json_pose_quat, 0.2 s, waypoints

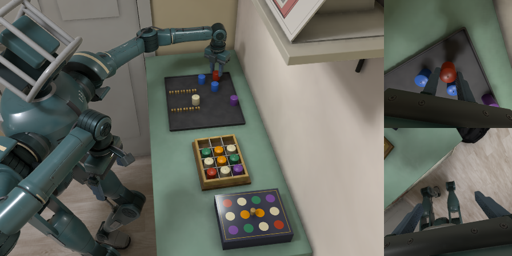R 319 -150 1093, 0 0 -100, 0 -100 0, 110. L 406 673 886, -1 0 -100, 95 -31 -1, 33. Base. Camera 712 -618 1865, -22 66 -71, 95 30 -1
{"right": {"position": [0.319, -0.150, 1.093], "rotation": [0.000, -1.000, 0.000, 0.000], "gripper": 0.110}, "left": {"position": [0.406, 0.673, 0.886], "rotation": [0.003, -0.809, -0.588, 0.001], "gripper": 0.033}, "base": [0.000, 0.000, 0.000]}

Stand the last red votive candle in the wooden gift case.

{"left": {"position": [0.408, 0.668, 0.915], "rotation": [0.003, -0.809, -0.588, 0.000], "gripper": 0.027}}
